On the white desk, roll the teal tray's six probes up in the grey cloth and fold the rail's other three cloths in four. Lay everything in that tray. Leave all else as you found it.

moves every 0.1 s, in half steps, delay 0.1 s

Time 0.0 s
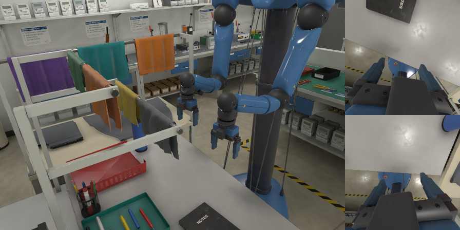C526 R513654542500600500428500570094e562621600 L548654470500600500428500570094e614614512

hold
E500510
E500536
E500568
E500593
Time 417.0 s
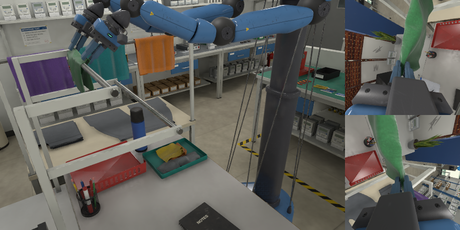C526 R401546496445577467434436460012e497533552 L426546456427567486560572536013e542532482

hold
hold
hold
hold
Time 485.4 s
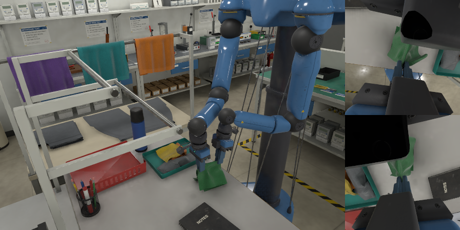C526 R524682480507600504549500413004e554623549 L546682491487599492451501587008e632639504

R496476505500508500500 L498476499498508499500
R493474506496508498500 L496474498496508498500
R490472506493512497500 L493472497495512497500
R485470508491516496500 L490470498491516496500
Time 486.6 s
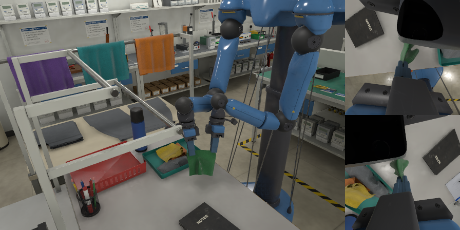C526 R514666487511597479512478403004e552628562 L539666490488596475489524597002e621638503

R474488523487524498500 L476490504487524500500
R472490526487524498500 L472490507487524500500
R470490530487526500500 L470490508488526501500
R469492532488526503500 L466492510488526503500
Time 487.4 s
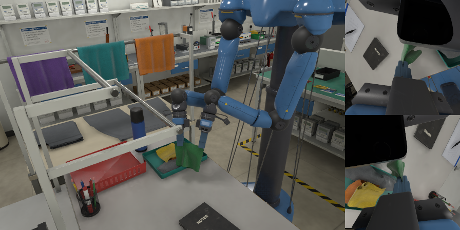C526 R501662500498591458476459412004e556634577 L525662493474590464524542587002e614637505

R465494536487526505500 L459496516488526506500
R466496535488524506500 L459496516488524506500
R468498536488524506500 L459496516488524506500
R468498536490524506500 L457498515488524506500
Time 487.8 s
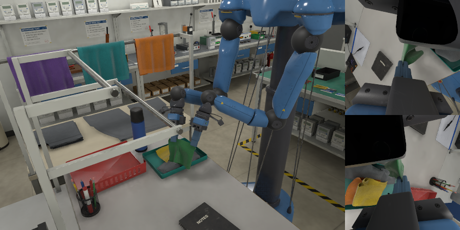C526 R493661508486586451462450422004e560636583 L516661497465585461539551577002e611637506

R468500534490524506500 L456500517489522508500
R467500533489522508500 L456500519489522508500
R465502536489524508500 L455500521490524506500
R464502538491524509500 L452502522492524507500
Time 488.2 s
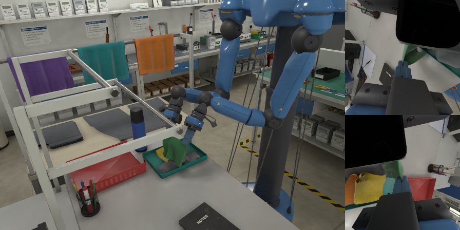C526 R486661515472581448452442434004e564638589 L506661501454580462548559565002e609636508

R463502540491524509500 L451502523491524509500
R463502540491524509500 L450504525491524509500
R464504538492522507500 L450504525492522507500
R463504536492520507500 L451504523494520508500
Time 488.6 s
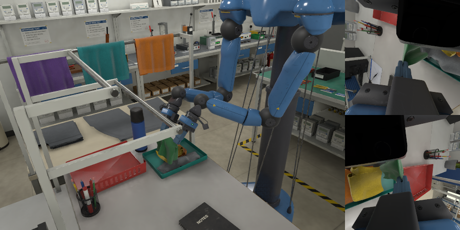C526 R478662524458575449445435448004e569638592 L495662506443575466555566551002e605635509

R465504532493518510500 L454504522493518510500
R468506529493516510500 L455504521493516510500
R468504525494514508500 L461504517494514508500
R471504519494510508500 L464504514496510509500
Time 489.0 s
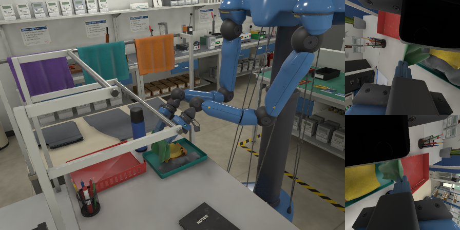C526 R470663531447570451444428459004e571638594 L484663510434569470557572540002e601634510

R473506516496508509500 L468504511496508509500
R472506511496506509500 L469506510494506508500
R473506509494504508500 L472508509494504508500
R475508510494504508500 L472508507496504509500
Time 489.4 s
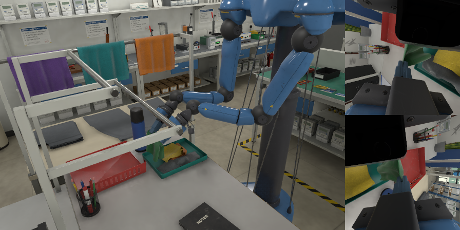C526 R464664534441564452446424465004e571638594 L477665513428563471554577534002e598632511

R476508509496504509500 L475510506496504509500
R477508507496504509500 L476510504494502508500
R478510505494502508500 L476510504497502507500
R479512503494502508500 L479510503497502507500
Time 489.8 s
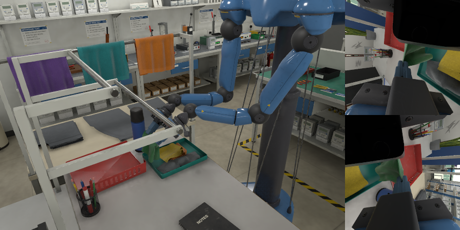C526 R458666536435558451450419469004e571638594 L471667514424557471550581530002e594631512

R479512501496502509500 L480512499495502506500
R485512499497500507500 L482512500495502506500
R491508500498500504500 L489506499497500505500
L498502499
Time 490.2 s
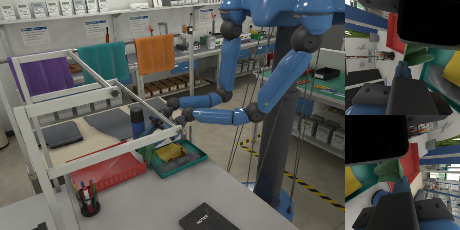C526 R454669536432553449455415472004e569638594 L467670514421553470546585526002e591629513

hold
hold
hold
hold
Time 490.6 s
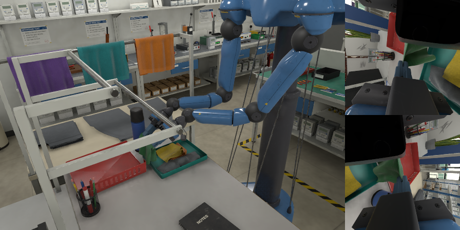C526 R454669536432553450455415472004e569638594 L467670514420552470545585527002e591629513

hold
hold
hold
hold
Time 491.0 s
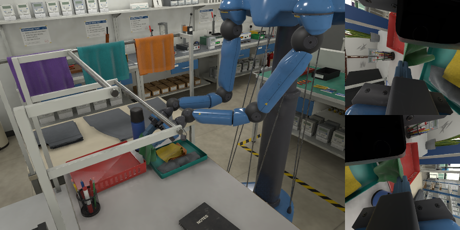C526 R454669536432553450455415472004e569638594 L467670514420552470546585527002e591629513

hold
hold
hold
hold
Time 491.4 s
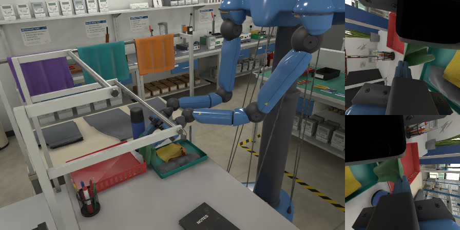C526 R454669536432553450455415472004e569638594 L467670514420552470546585527002e591629513

hold
hold
hold
hold
hold
